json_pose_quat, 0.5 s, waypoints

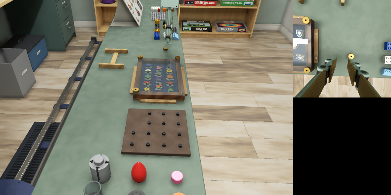R 1043 -109 88, 0 0 -100, 80 60 0, 37. Base. Camera 124 -867 589, 57 57 -60, 70 -71 0
{"arm": {"position": [1.043, -0.109, 0.088], "rotation": [0.000, 0.448, 0.894, -0.002], "gripper": 0.037}, "base": [0.000, 0.000, 0.000]}

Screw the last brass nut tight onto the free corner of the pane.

{"arm": {"position": [1.061, -0.077, 0.071], "rotation": [-0.001, 0.190, 0.982, -0.001]}}
